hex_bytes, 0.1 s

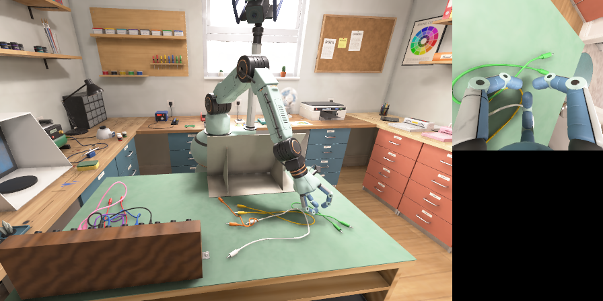R 345 474 609, 51 83 -23, 3 -28 -96, 20, tips 0 -18 133, 15 9 133, -16 9 133. Base. Camera 1339, 0 38 93, 100 -1 0

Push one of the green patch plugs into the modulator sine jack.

81E81E80E80B7CD85DDB4800800800800800800800800800800800800
